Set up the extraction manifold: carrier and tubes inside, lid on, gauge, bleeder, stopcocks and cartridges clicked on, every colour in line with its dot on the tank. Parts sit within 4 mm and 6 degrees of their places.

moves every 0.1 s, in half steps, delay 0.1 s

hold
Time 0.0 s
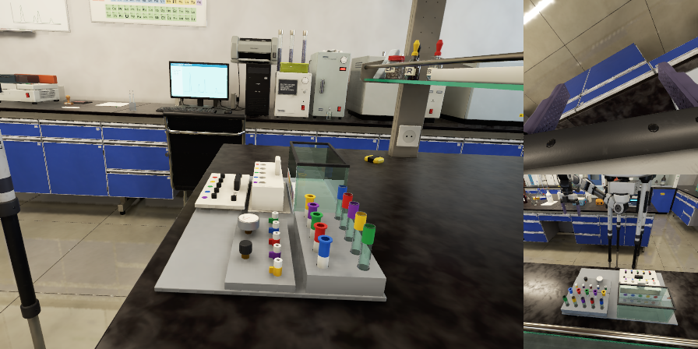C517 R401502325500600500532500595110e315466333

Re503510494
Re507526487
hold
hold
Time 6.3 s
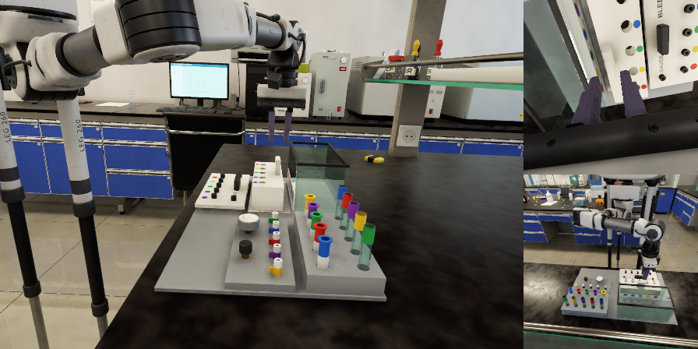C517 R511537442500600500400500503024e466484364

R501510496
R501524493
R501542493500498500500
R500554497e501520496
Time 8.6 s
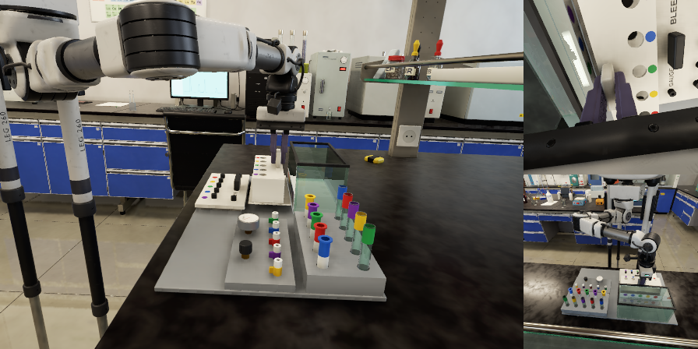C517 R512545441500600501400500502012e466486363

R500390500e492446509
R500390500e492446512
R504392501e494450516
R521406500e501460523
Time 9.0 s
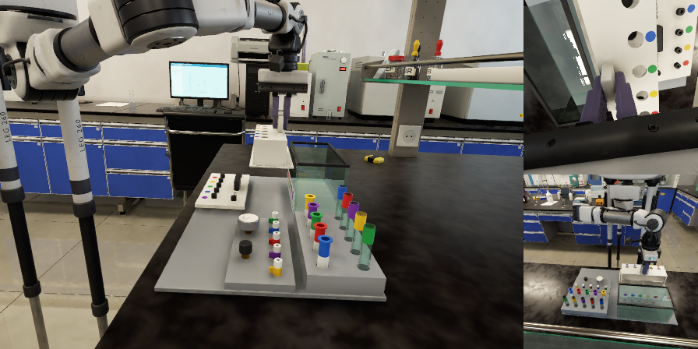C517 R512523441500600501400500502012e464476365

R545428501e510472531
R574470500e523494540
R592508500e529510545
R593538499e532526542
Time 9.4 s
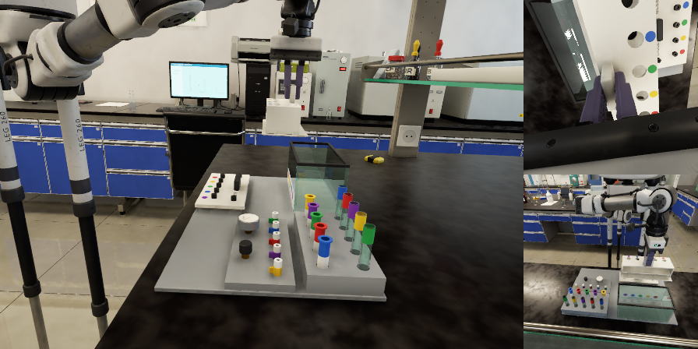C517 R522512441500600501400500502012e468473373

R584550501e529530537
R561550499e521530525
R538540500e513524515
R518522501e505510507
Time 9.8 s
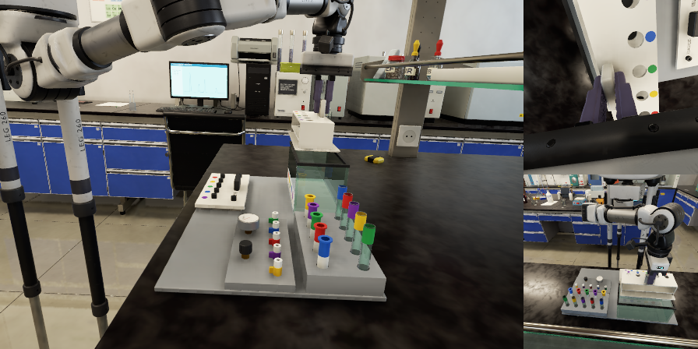C517 R537521441500600501400500502012e473479379

R506508500
hold
hold
hold
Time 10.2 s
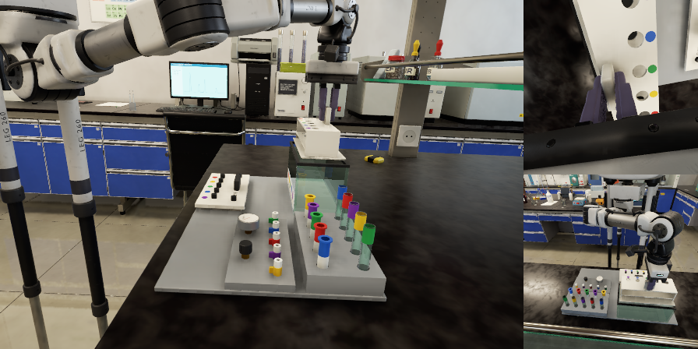C517 R539523441500600500400500502012e474479380

R499506499
R499514499500500497500
R499528499
R500542500
R500566500
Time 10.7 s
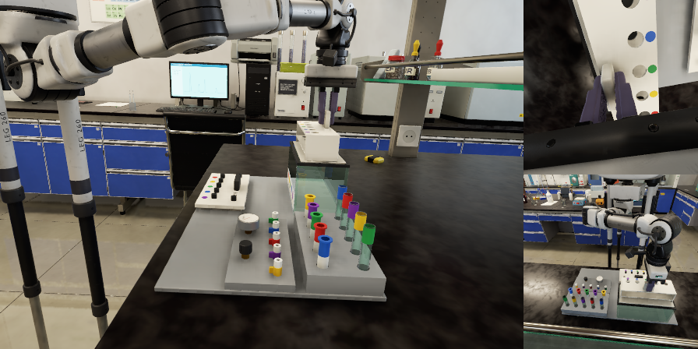C517 R538527440501600500400501502012e474482378

R500588500e504538490
R499596499
R499590499
R500568500
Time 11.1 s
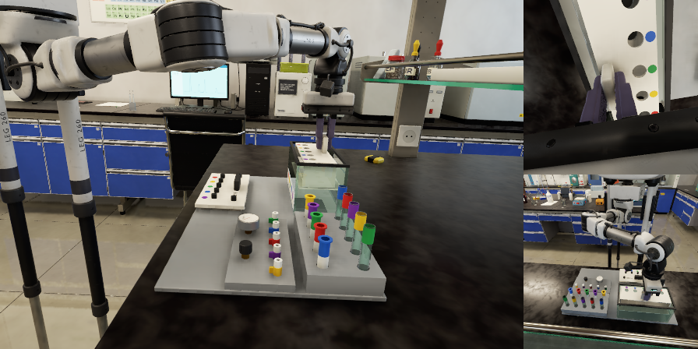C517 R538545440501600500400501502012e474491376

R500544500
R499520501
hold
hold
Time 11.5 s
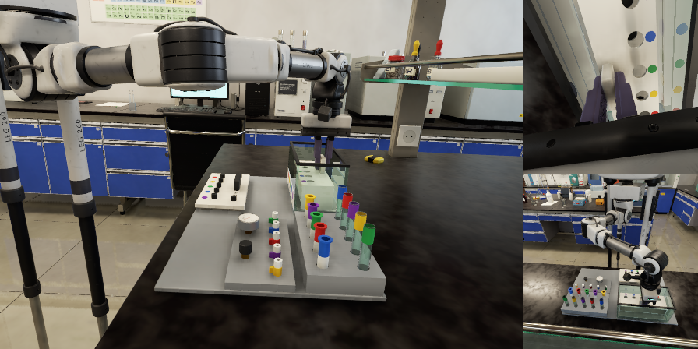C517 R539553440501600500400501502012e475494376

R500502500500500500512
hold
hold
hold
hold
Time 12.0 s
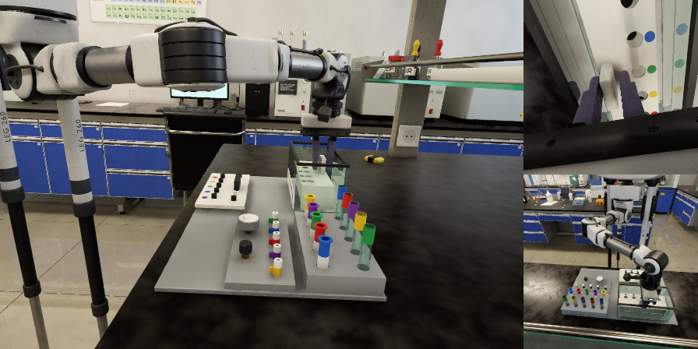C517 R538553440501600500400501502024e475494376

hold
R500496500
R500482500
R500464500e497478500
R501440493e494466497
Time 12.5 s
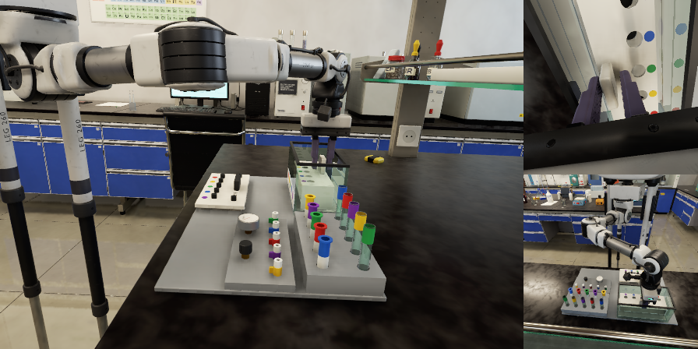C517 R539551440501600500400501502024e475493376

R500424479500498500500e491456495
R502428450500492500500
R502446423500488500500
R504470404500484503500
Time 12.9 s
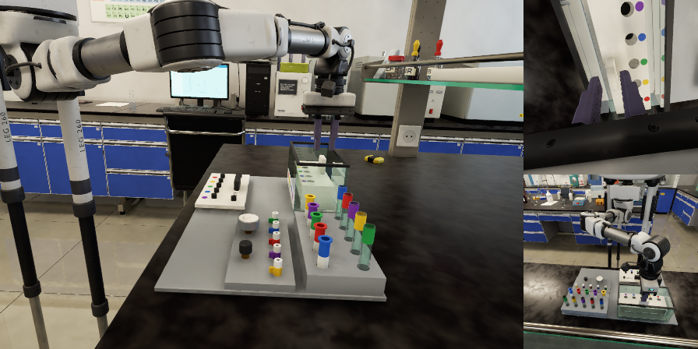C517 R539537434501600500400501498024e471486371

R504490395499482501500e466500445
R504506392500482500500e462500444
R504512392500484500500
R504520392499484501500
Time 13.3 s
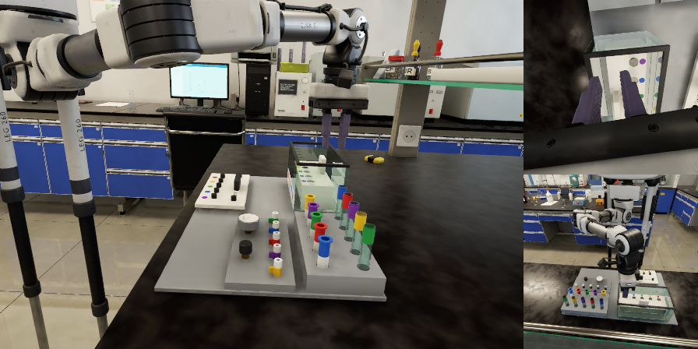C517 R539536413501600501401501486024e464486360

R505524396499484501500
R504530401500484500500e469514460
R502530409500484500500
R501528431
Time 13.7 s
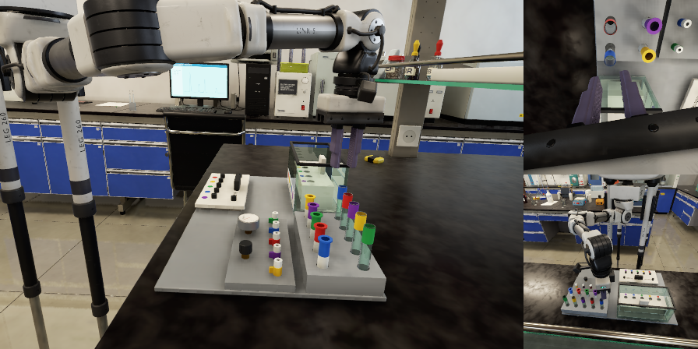C517 R539541392500600501403500475024e458490352

R501526455500494500500
R503516479
hold
R500500500
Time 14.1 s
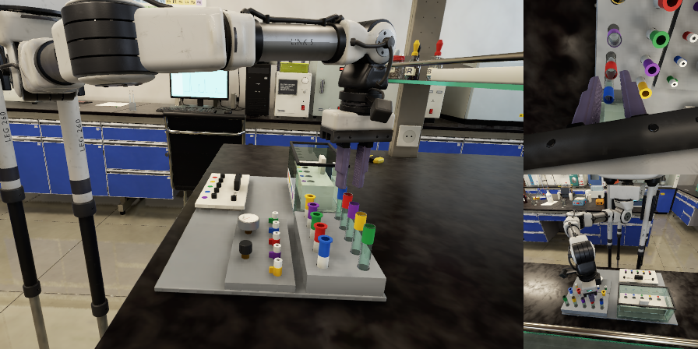C517 R540545384500600501404500471024e456492351

hold
hold
R499520499
R497540500
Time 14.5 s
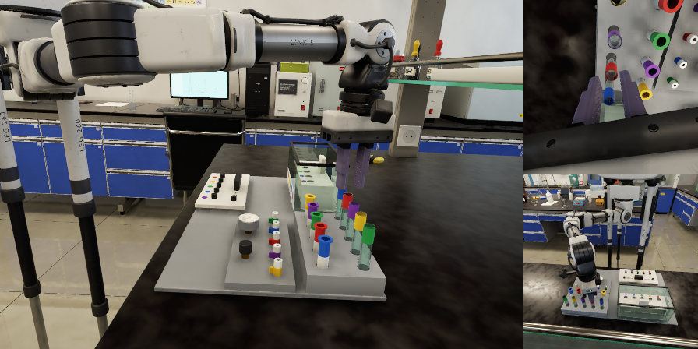C517 R540545384500600501404500471024e456493350

R497544500
R500532500
hold
hold
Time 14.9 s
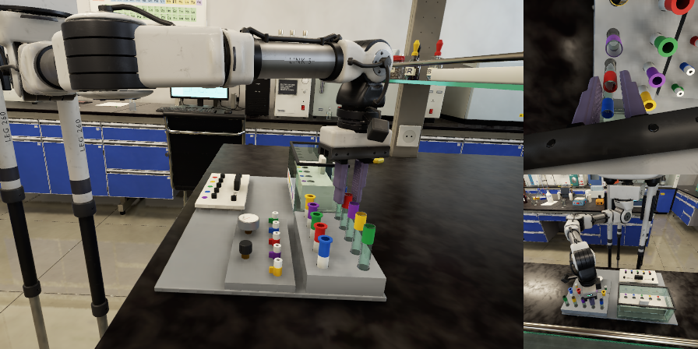C517 R539553383500600501404500471024e456497350

R500500500
R499500501500500500488
hold
R500500500
hold
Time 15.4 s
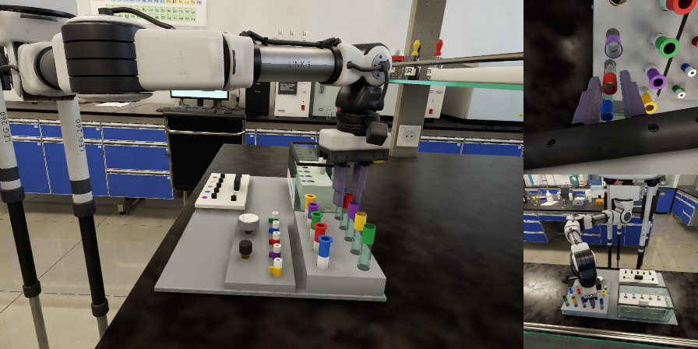C517 R539553384500600501404500471015e456497350

hold
hold
R500490500e503486503
R500474500
R500446500
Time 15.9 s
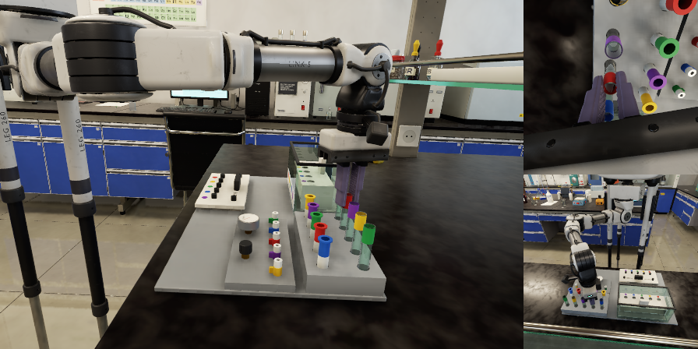C517 R539552384500600501404500471015e456495350

R500420500
R500402506e505450513
R498394514e504440517
R496398531
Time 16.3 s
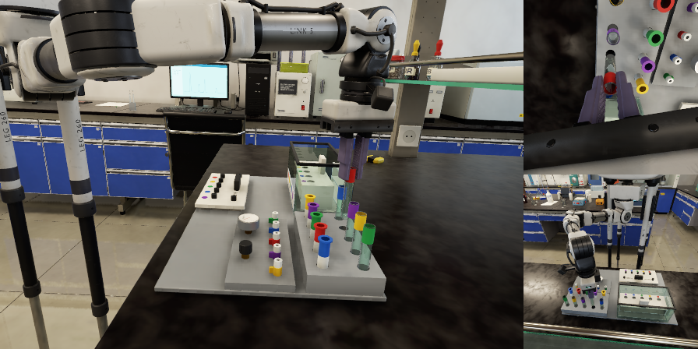C517 R539535384500600501404500471015e456486352

R491410554
R489430577
R489450593499500501500e524470539
R486470604e527476541
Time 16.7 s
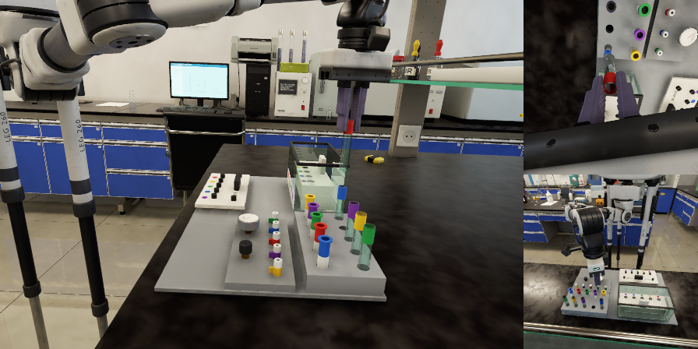C517 R538518396500600501404500471015e459478358

R486488610e527484541
R486502610e527494541
R485512608e530500544
R485522608e532506545
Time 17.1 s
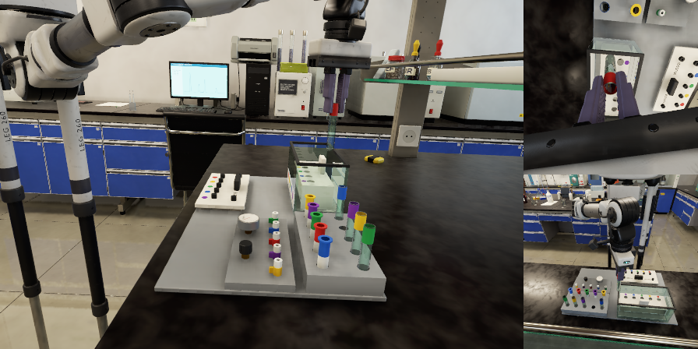C517 R535516418500600500404500471015e465476367

R485528608e532508548
R485534605e533510552
R486538604e531514552
R486542598e531518552
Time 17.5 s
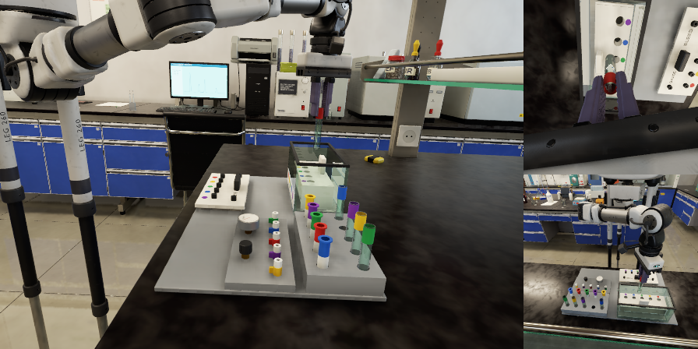C517 R532522440500600500404500471015e472478377

R487546594e528520553
R491546575
R494542551
R497528527
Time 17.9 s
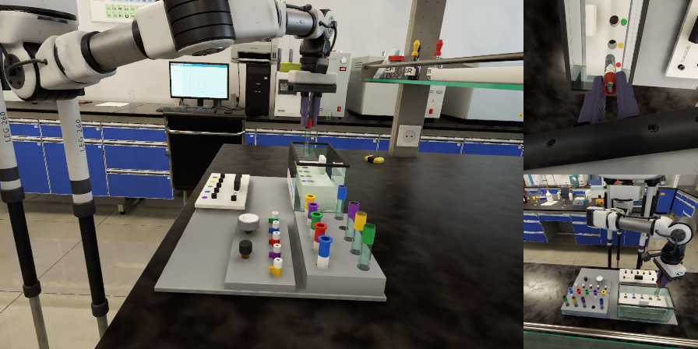C517 R531531457500600500404500471015e477482386

R496514510
hold
hold
hold
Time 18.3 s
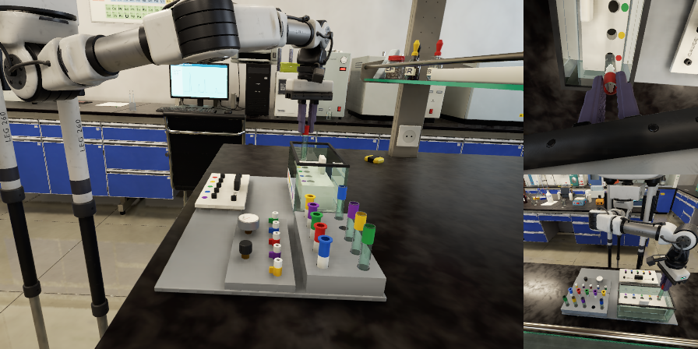C517 R530534459500600500404500471015e477483387

R501506501
R502514504
R502526504
R501536501
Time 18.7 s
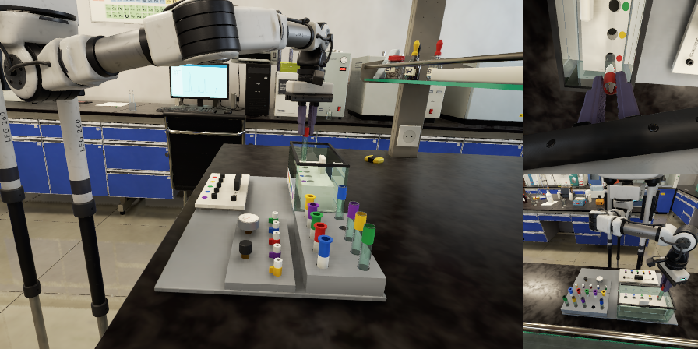C517 R530536460500600500404500471015e478485387

R500554500e501522493
R499564499e503524494
R500556500
R500536500
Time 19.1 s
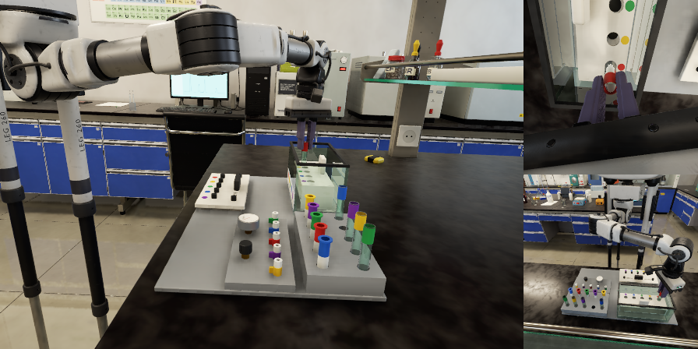C517 R530548460500600500404500471015e478490386

R500516500
hold
R500502500
hold
hold
R500502500500500500508
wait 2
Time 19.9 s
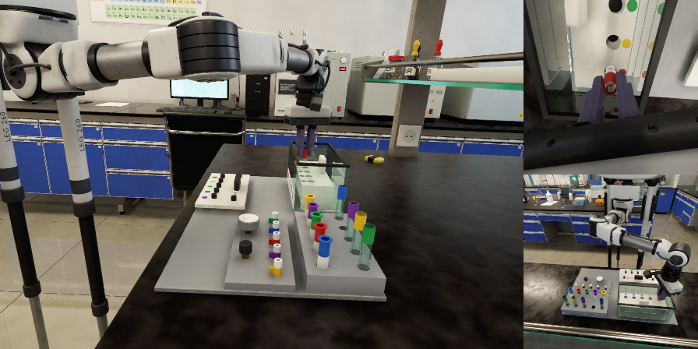C517 R530550460500600500404500471015e479491386

hold
hold
hold
R500488500
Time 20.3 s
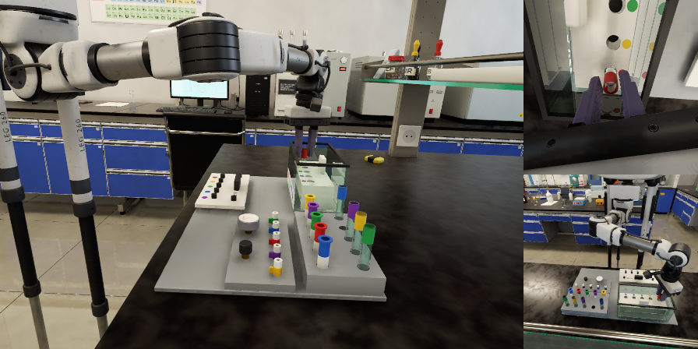C517 R530550460500600500404500471023e479491386

R500472500
R501454493
R502442483e493468493
R505444459e485466475
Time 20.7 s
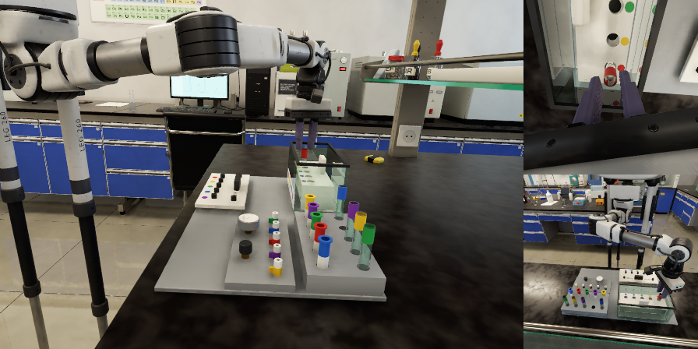C517 R530542458500600500404500471023e478487385

R508458426e477478451
R510476400e469488433
R512488389
R511494388
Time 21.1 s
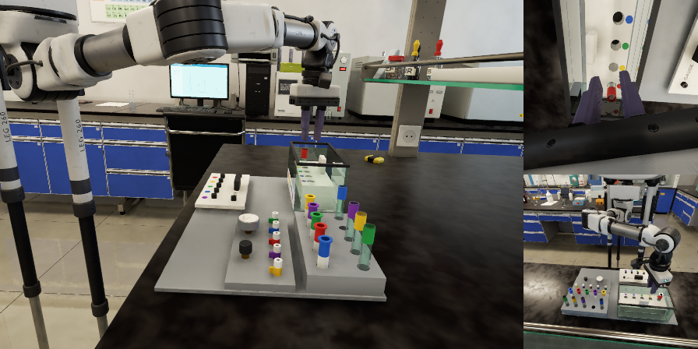C517 R532536441500600500404500471023e472484374

R512500386e463502437
R512504386
R512506386
R512508386e461506448
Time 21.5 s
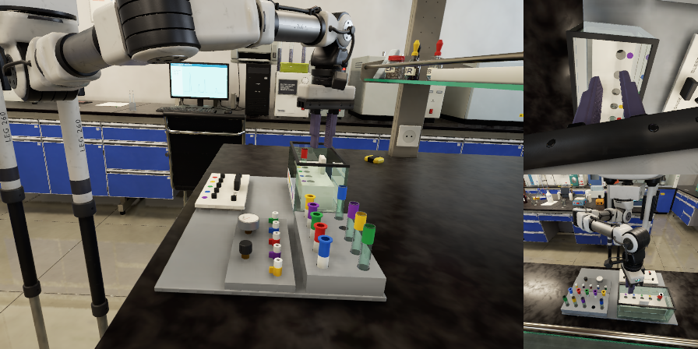C517 R534536420500600500404500471023e466485364

R512510386
R511510388
R511514388e467512462
R513514388e470510467
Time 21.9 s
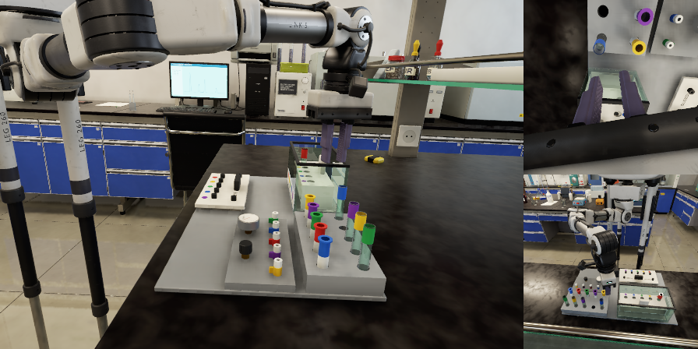C517 R536538395500600500404500471023e457487352

R512516389e470510470
R511518391e475512474
R511520393e476512478
R510520409e484512485
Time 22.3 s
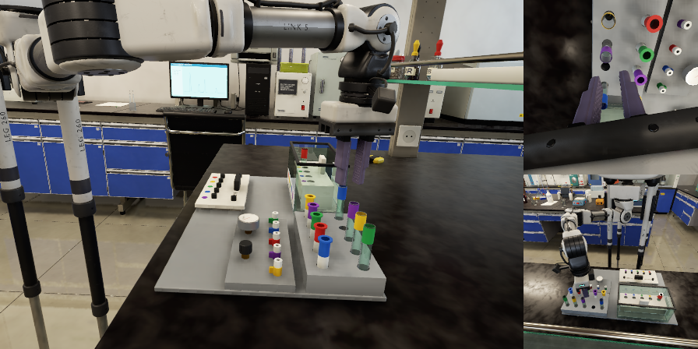C517 R538542372500600501404500471023e452490347

R507520433
R504514460
hold
hold
